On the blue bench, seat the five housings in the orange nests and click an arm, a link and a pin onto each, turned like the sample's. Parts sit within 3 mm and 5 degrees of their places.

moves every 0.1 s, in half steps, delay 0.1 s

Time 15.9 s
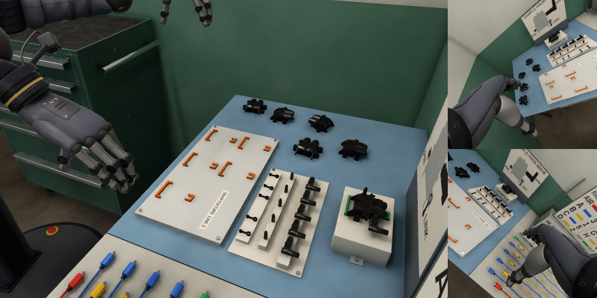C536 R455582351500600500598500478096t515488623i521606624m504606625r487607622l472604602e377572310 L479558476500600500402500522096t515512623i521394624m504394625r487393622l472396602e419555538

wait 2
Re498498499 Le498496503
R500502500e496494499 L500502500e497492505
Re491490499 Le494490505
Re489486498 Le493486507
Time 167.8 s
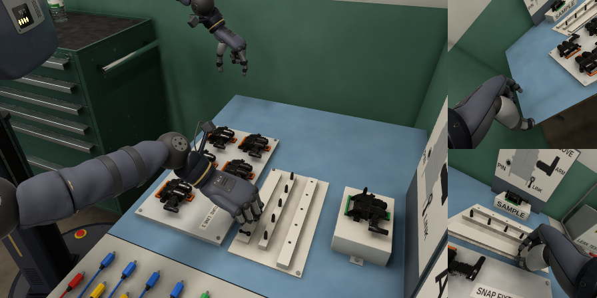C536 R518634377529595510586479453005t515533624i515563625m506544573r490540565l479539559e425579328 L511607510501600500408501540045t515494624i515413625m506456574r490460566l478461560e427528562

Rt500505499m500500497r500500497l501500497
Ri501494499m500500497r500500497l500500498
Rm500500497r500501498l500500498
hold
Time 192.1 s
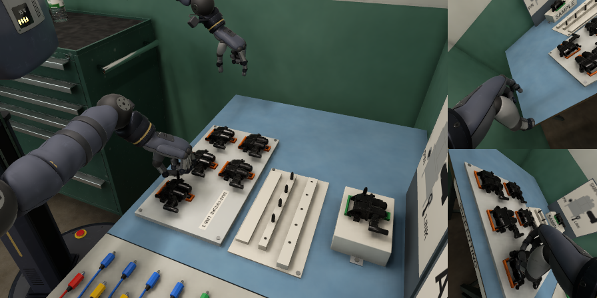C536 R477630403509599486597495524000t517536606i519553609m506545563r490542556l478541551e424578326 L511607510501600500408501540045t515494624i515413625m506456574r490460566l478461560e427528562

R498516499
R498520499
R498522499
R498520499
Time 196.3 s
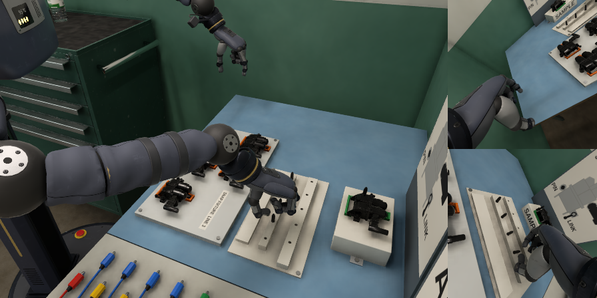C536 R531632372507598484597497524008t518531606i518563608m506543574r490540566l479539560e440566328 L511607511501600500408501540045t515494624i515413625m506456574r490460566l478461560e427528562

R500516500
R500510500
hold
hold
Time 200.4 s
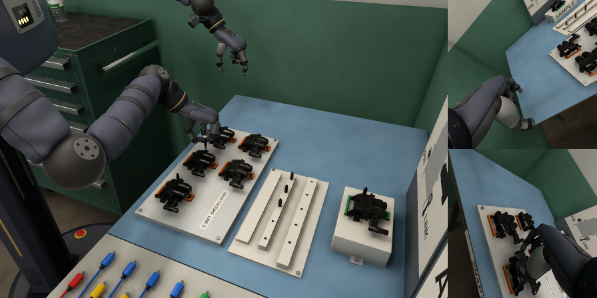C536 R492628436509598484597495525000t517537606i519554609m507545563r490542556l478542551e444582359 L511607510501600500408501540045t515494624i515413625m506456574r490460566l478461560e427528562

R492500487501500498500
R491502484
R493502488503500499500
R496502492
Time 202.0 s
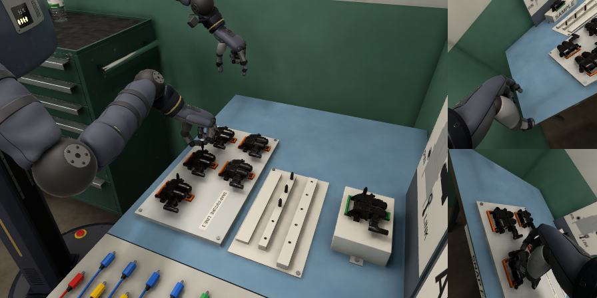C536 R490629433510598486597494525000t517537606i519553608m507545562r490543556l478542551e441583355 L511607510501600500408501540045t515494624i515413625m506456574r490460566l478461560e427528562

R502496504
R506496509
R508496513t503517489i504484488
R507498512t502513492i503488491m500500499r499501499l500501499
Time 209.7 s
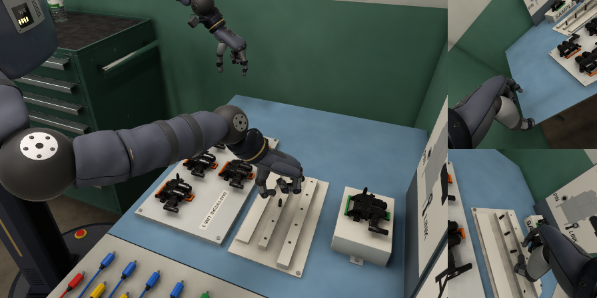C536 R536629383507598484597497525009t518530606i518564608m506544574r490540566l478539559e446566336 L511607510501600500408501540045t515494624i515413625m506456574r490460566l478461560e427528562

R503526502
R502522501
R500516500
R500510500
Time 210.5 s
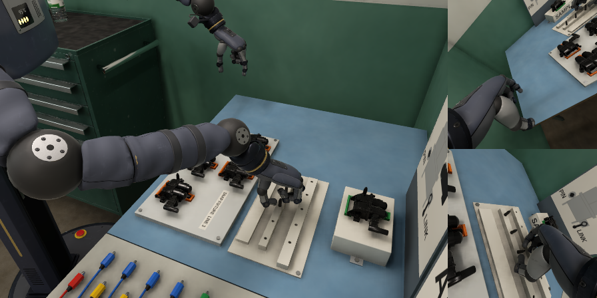C536 R536634384507598484597497525007t518531606i518563608m506544574r490540566l478539559e446568338 L511607510501600500408501540045t515494624i515413625m506456574r490460566l478461560e427528562

Ri501495500
Ri501495500
Rt500501500i501495500
Rt500502500i500495500
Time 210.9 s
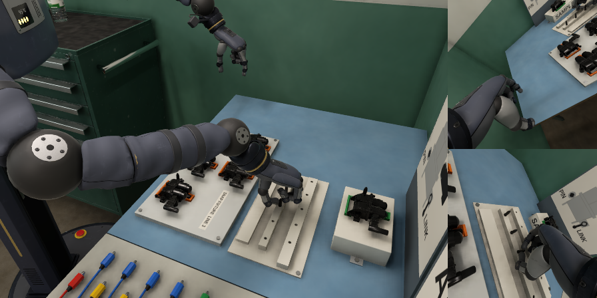C536 R536634384507598484597497525000t518535606i519556608m506544574r490540566l478539559e446568338 L511607510501600500408501540045t515494624i515413625m506456574r490460566l478461560e427528562

Rt500503500i500498500
Rt500500499i500499499
Rt501502498i501497497m500500497r500500497l501501498
hold
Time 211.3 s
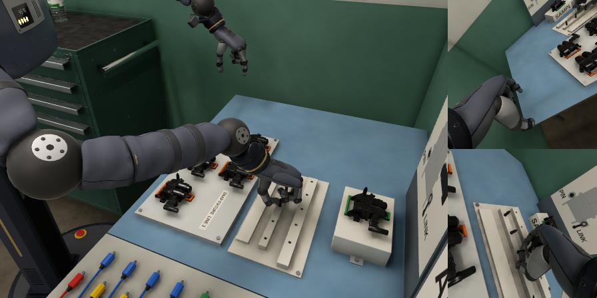C536 R536634384507598484597497525000t518535606i519555607m507544573r490540565l479539559e446568338 L511607511501600500408501540045t515494624i515413625m506456574r490460566l478461560e427528562

Rt500503499i500496499m500500497r500500497l501500497
Rt500503499m500500497r500500497l500500498
Rm500500497l500500498
Rt500504498i501496498m500500497r500500497l500500498
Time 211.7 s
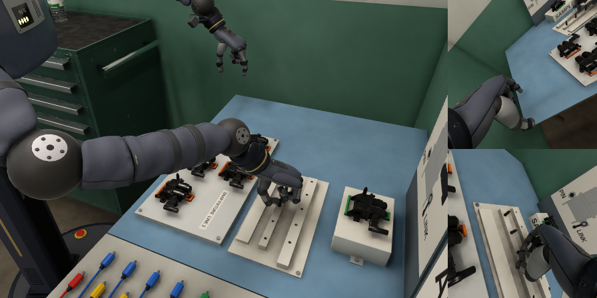C536 R536634384507598484597497525000t518536606i519554608m507544568r490540561l479540555e446568338 L511607511501600500408501540045t515494624i515413625m506456574r490460566l478461560e427528562

Rm500500497l501501498
Rt500506498i501494497r500501498l500501498
R500490500t501512494i502489493
R499478502t503519489i504483488m500501499r500501499
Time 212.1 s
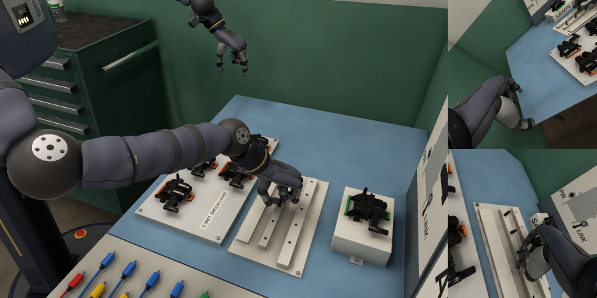C536 R536633384507598484597497525000t517536606i519554608m507544566r490541559l478540553e446568338 L511607510501600500408501540045t515494624i515413625m506456574r490460566l478461560e427528562

R497454505t503521487i504481486m500501498r500501498l500501499
R492436516i504480485m500501498e507474483
R478442543t503521486m500500498l500501498
R466464571r500501499
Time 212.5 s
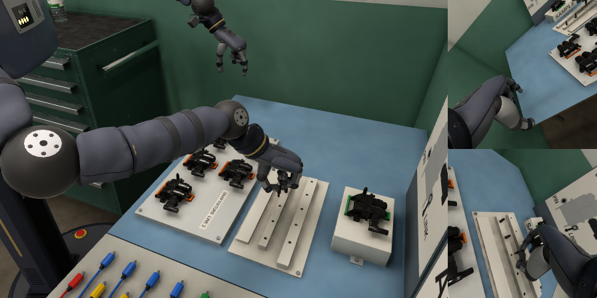C536 R534623388508598484597496525000t517537606i519554609m507545564r490542557l478542552e447564336 L511607510501600500408501540045t515494624i515413625m506456574r490460566l478461560e427528562

R458484587500500500500m500500499
R457494592
R454500592
R455502591501500498500e512518547
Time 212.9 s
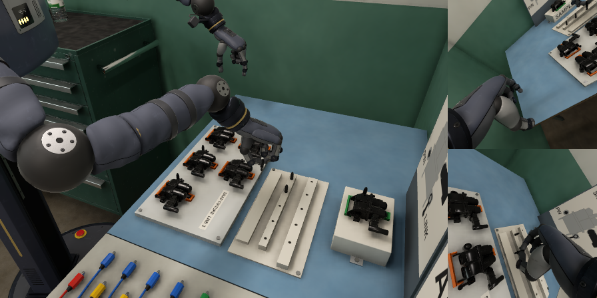C536 R523621409508598484597496524000t517537606i519554609m507545563r490543557l478542551e449569343 L511607511501600500408501540045t515494624i515413625m506456574r490460566l478461560e427528562

R455506591
R458516583
R470532559
R486542531
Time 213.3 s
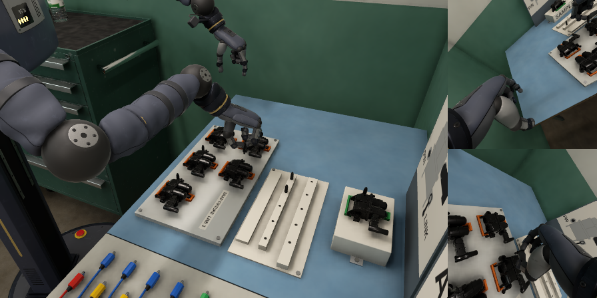C536 R516624424509598485597495524000t517537606i519554609m507545563r490543557l478542551e450573353 L511607511501600500408501540045t515494624i515413625m506456574r490460566l478461560e427528562

R495530511i505479483r499501499
hold
R500500500
hold
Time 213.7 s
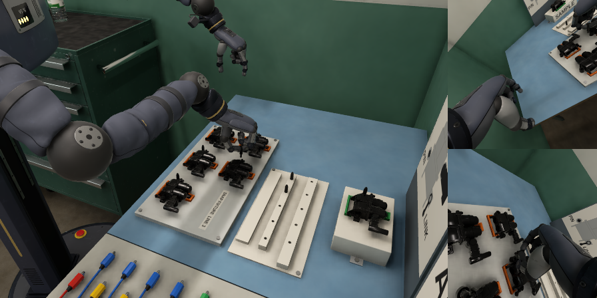C536 R516628425509598485597495524000t517537606i519554609m507545563r490543556l478542551e449575355 L511607510501600500408501540045t515494624i515413625m506456574r490460566l478461560e427528562

R498500499t503517490i504483487m500501499r500500499l500500499
R497500493498500499500t502513493i503486491m500501498r500501498l500501499
R493500488499500497500t502510495i503489493
R490500486499500497500r500501500
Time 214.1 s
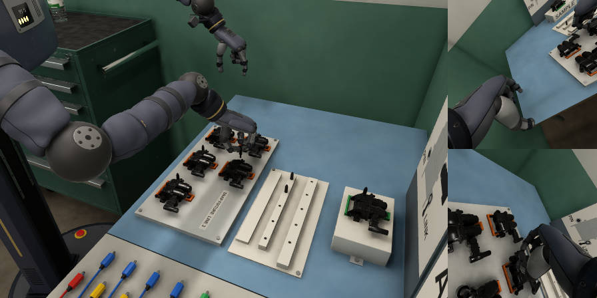C536 R515628424510598484597494524000t517536607i519554609m507546561r490544554l478543550e449575354 L511607511501600500408501540045t515494624i515413625m506456574r490460566l478461560e427528562

R491502489m500499501r500500501l501499501
R495504494
hold
R500502500
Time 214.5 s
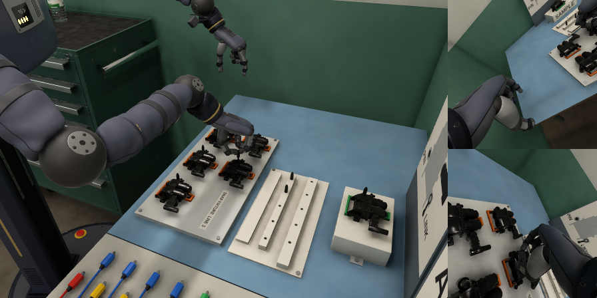C536 R514629423510598484597494524000t517536607i519554609m507545562r490544556l478542551e447576352 L511607510501600500408501540045t515494624i515413625m506456574r490460566l478461560e427528562

R501504498
R498504499
R498504499
R500506500
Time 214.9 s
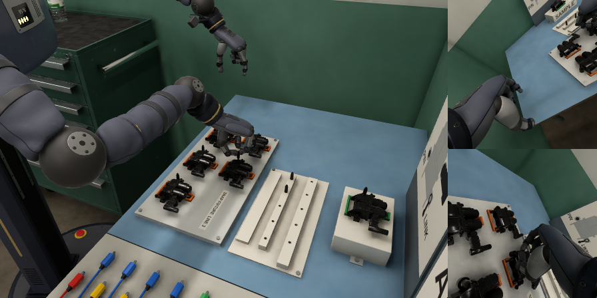C536 R514629423510598484597494524000t518536607i519554609m507545562r490544556l478542551e447576352 L511607510501600500408501540045t515494624i515413625m506456574r490460566l478461560e427528562

R500508500
Ri503488492
Rt502513493i503486490m500500501
Rt502515491i504485488
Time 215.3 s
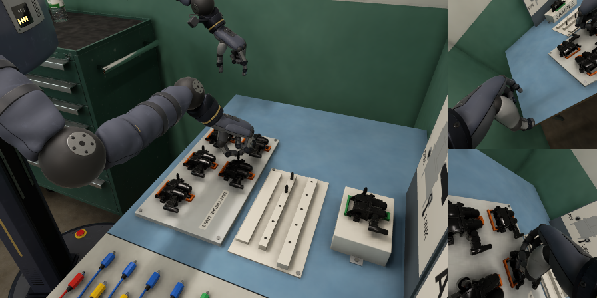C536 R514630423510598484597494524000t517536606i519554609m507545562r490544556l478542551e447576352 L511607511501600500408501540045t515494624i515413625m506456574r490460566l478461560e427528562

Rt502517490i504483487
Rt503520487i505480484
R500500500t503521487
R500494500
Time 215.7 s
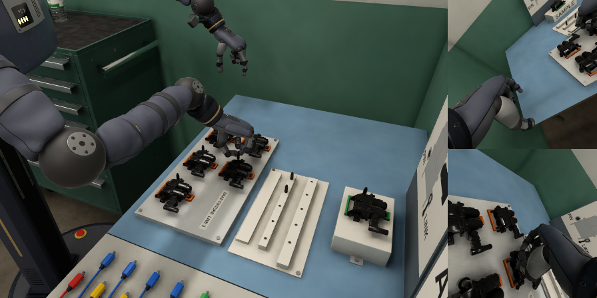C536 R514630423510598484597494524000t517536607i519554609m507545563r490544556l478542551e447576352 L511607511501600500408501540045t515494624i515413625m506456574r490460566l478461560e427528562

R502492501i505480483
R504490505t502517490i504483487m500500499
R505492511t502513493i503486490m500501498r500500499l500501499
R507496512t501510495i502489492m500501499
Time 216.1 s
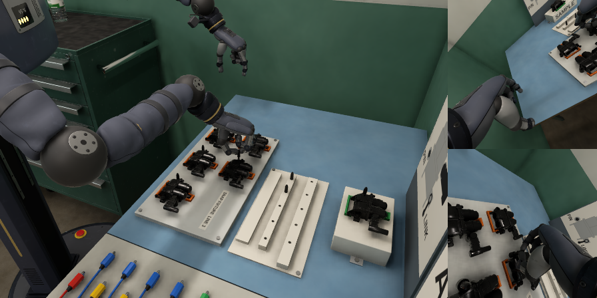C536 R515628424510598484597494524000t517536607i519554609m507545561r490544555l478542550e448576353 L511607510501600500408501540045t515494624i515413625m506456574r490460566l478461560e427528562

R508500510
R507500507m500500501l500499501
Re508494503
hold
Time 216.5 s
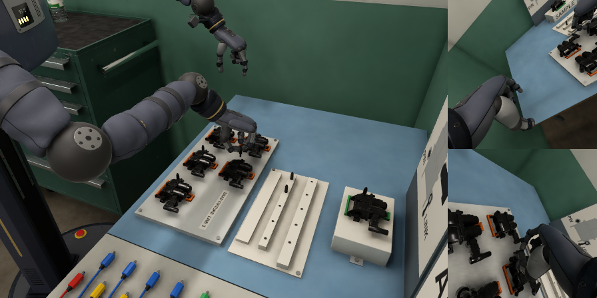C536 R516628425510598484597494524000t518536607i521554609m507546562r490544555l477542550e449575355 L511607511501600500408501540045t515494624i515413625m506456574r490460566l478461560e427528562

hold
hold
R495498494497500498500t502511494i501488491r500500501l501500500
R492498487493500496500
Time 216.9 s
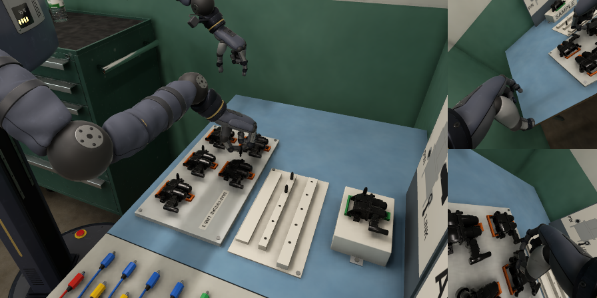C536 R515628425511598482597493525000t518536607i519553608m507546562r490543556l478542551e449575355 L511607511501600500408501540045t515494624i515413625m506456574r490460566l478461560e427528562

R491500484493500496500t502512494
R495502487494500498500
R496502492496500499500
R498502496
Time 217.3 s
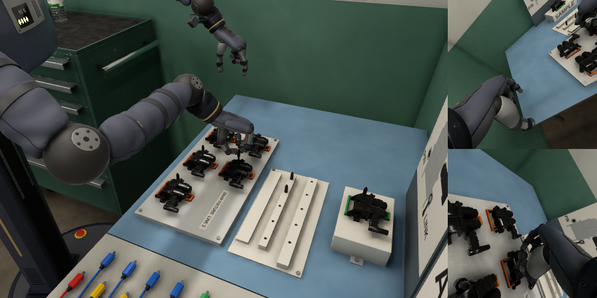C536 R514628422513597479597493525000t518536607i519553608m507546562r490544556l478542551e449575353 L511607510501600500408501540045t515494624i515413625m506456574r490460566l478461560e427528562

R498504499498500499500
R500504500
R499504502
R500504500
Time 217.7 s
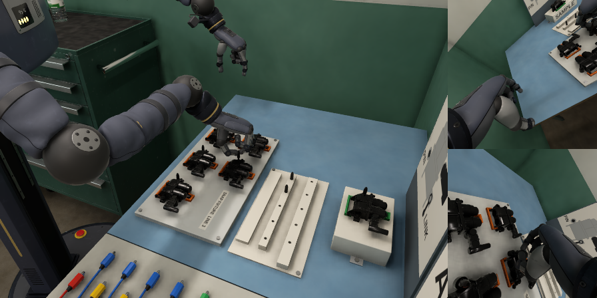C536 R514629422513597478597492525000t518536607i519553608m507546562r490544556l478542551e448575353 L511607511501600500408501540045t515494624i515413625m506456574r490460566l478461560e427528562

R500506500
R500506500
R498506499t501510495i502489493
Rt502512493i503488491
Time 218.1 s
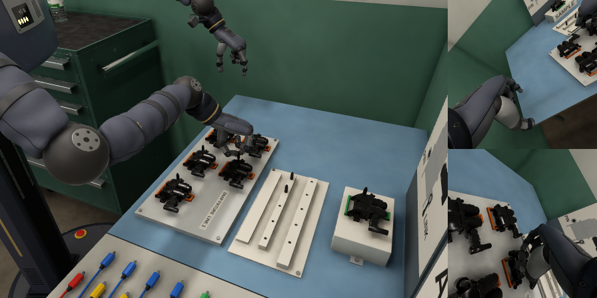C536 R514629422513597478597492525000t518536607i520553608m507546562r490544556l478542551e448576354 L511607511501600500408501540045t515494624i515413625m506456574r490460566l478461560e427528562

Rt502514492i503486490
Rt502517490i503484488
R500504500t502520488i504482486
R500508500t503521486i505480484
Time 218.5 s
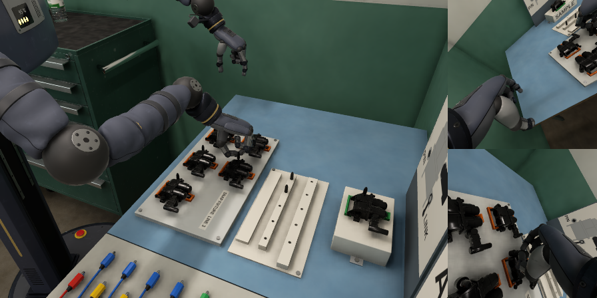C536 R514630422513597478597492525000t518536607i519553608m507546562r490544556l478542551e448576354 L511607511501600500408501540045t515494624i515413625m506456574r490460566l478461560e427528562

R500512500
R499516497
R499516497
R499520497
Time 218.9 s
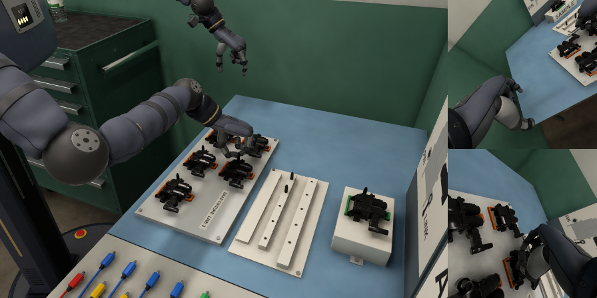C536 R514631422514597479596492525000t517536606i519554608m507546562r490544556l478542551e448576354 L510607510501600500408501540045t515494624i515413625m506456574r490460566l478461560e427528562

R498522499
R498524499
R499520497
R499520497
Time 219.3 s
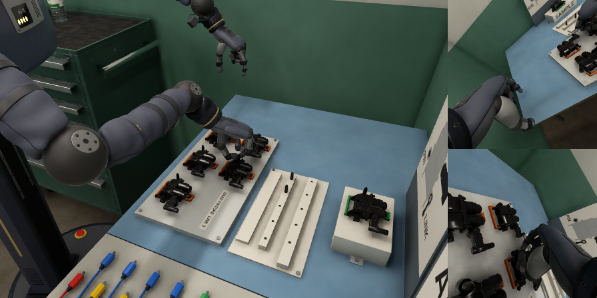C536 R514632422514597479596492525000t517536606i519554608m507546562r490544556l478542551e448577354 L510607510501600500408501540045t515494624i515413625m506456574r490460566l478461560e427528562

R499520497
hold
hold
Rt504520488
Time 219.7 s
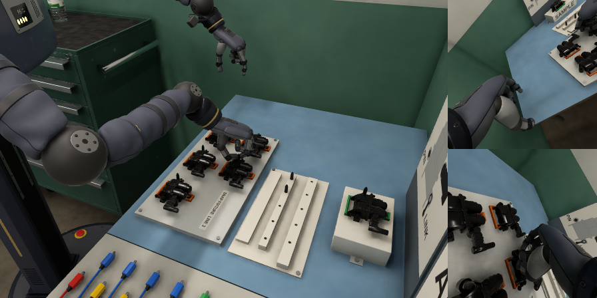C536 R514632422514597479596492525000t517537605i519554608m507546562r490544556l478542551e447577354 L510607510501600500408501540045t515494624i515413625m506456574r490460566l478461560e427528562

Rt503518490i504481486
R499512497t502509496i502491494
R498502499t500499500i500499500
R498496499t500498500i500501500
R499494497t500497500i500503500
R499494497t500496500i499504500
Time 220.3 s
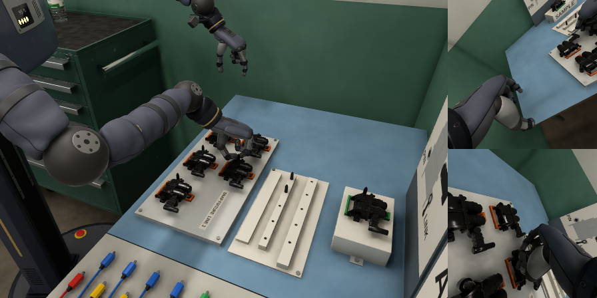C536 R514632422513597478597493525001t517534606i519555608m507546562r490544556l478542551e448577354 L511607511501600500408501540045t515494624i515413625m506456574r490460566l478461560e427528562

Rt500494500i499509499m500499504r500499502l500499501
Rt500497501i499507500m500498507r500498506l501498505
Rm500498507r500499504l500499504
Rm499499507r500498506l500500504
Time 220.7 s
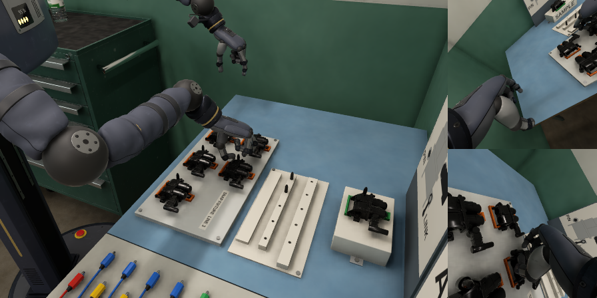C536 R514631422513597478597493525009t517530606i518563608m507544569r490542560l478540554e448577354 L511607511501600500408501540045t515494624i515413625m506456574r490460566l478461560e427528562

R507478493t501501500l500499504
R518448481502500501500m500500503l501499504e515472478
R541448453503500502500r500500502
R569472426505500503500r500500502
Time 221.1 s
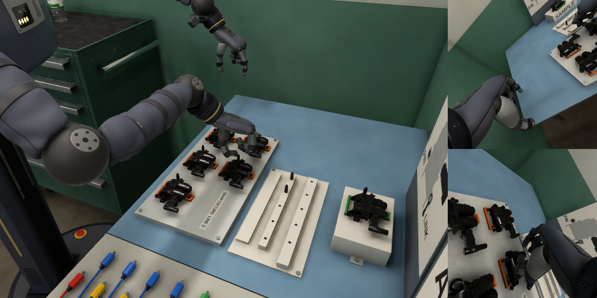C536 R517625419513597479597493525008t518530606i518564608m506543573r490540564l479539559e450572350 L511607511501600500408501540045t515494624i515413625m506456574r490460566l478461560e427528562

R585494408505500506500m500501501
R590498404505500506500
R575510418505500503500m500500501
R554526442503500502500
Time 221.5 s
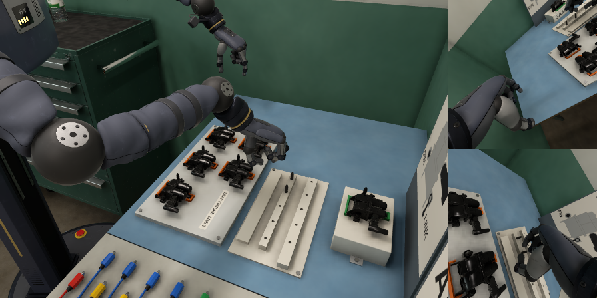C536 R535623400509598482597496525008t518531606i518564608m506544574r490540566l479539559e451566344 L511607510501600500408501540045t515494624i515413625m506456574r490460566l478461560e427528562

R530524467502500501500
R511510488
R501502498
hold
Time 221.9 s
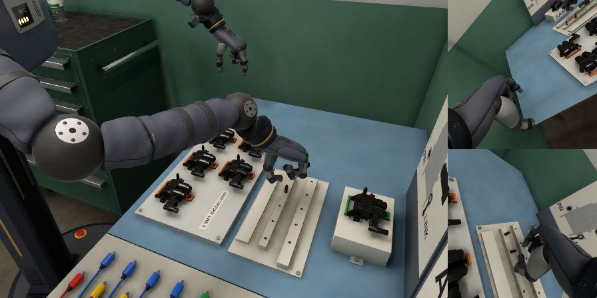C536 R540627394508598484597496525008t518531606i518564608m506543575r490540566l479539559e452566345 L511607511501600500408501540045t515494624i515413625m506456574r490460566l478461560e427528562

hold
hold
R503512502
R507522504
R505526503e504502512
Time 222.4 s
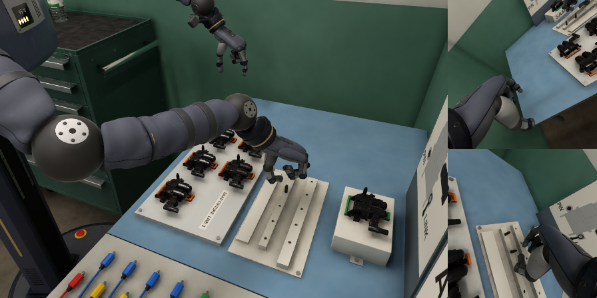C536 R540629395508598484597496525008t518531606i518564608m506543575r490540566l479539559e452567347 L511607510501600500408501540045t515494624i515413625m506456574r490460566l478461560e427528562

R504524501
R503520499
R500518500
R500510500
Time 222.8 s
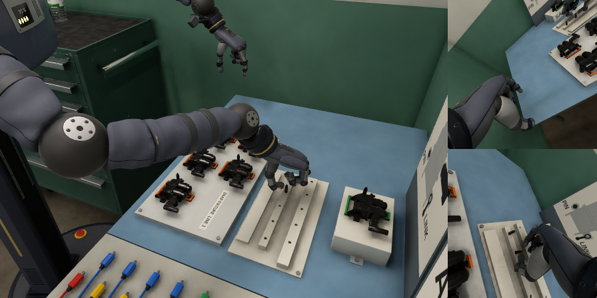C536 R541634395508598484597496525008t518531606i518564608m506543575r490540566l479539559e452568348 L511607510501600500408501540045t515494624i515413625m506456574r490460566l478461560e427528562

hold
hold
Rt500504500i501495500
R500500500t500505500
Ri501495500
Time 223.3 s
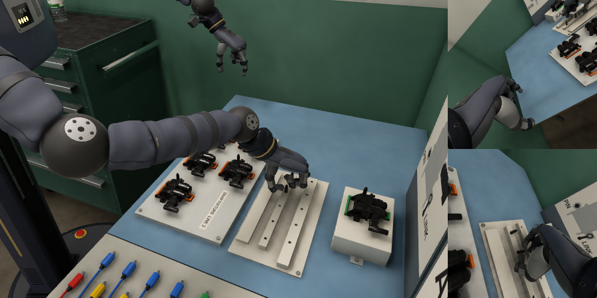C536 R541634395508598484597496525003t518534606i519560608m506543575r490540566l479539559e452568349 L511607510501600500408501540045t515494624i515413625m506456574r490460566l478461560e427528562

Ri500495500
Ri500495500
Rt500501500i500495500
Rt500499499i500499499
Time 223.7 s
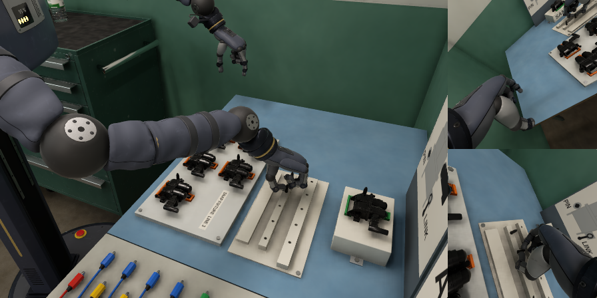C536 R541634395508598484597496525000t518535607i519556609m506543574r490540566l479539559e452568349 L511607510501600500408501540045t515494624i515413625m506456574r490460566l478461560e427528562

Rt500501498i500498497m500500498r500500498l500500499
Rt501502498i501497497m500500497r500500497l500500497
Rt501504499i501496499m500500497r500500497
Rm500500497r500500497l501501497
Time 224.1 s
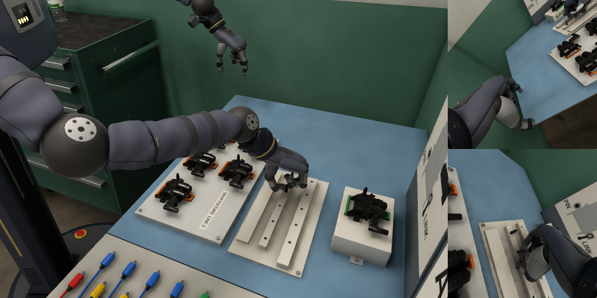C536 R541634395508598484597496525000t518535605i519554607m507543572r490540564l479539557e452568349 L511607510501600500408501540045t515494624i515413625m506456574r490460566l478461560e427528562

Rt500504499m500500497r500500497
Ri500496498m500500497r500500497l501501498
Rt500506497i501494497m500500497l500500498
R500492500t501512493i502489493r500501498l500501499
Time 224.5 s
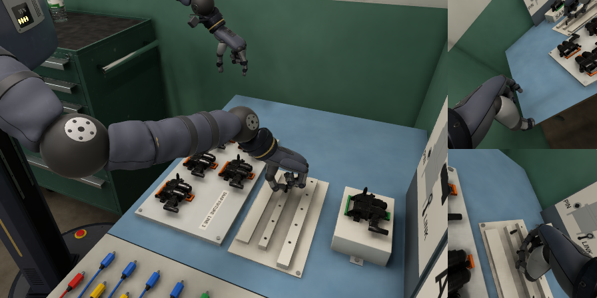C536 R541634395508598484597496525000t518536606i519554608m507543568r490540560l479540554e452568349 L511607510501600500408501540045t515494624i515413625m506456574r490460566l478461560e427528562

R499478502t502519488i504483488m500501498l500501499
R496452507t503521487i504481486m500501497r500501498l500501498
R490434515
R478442543t503521486i505480485m500501497r499501498
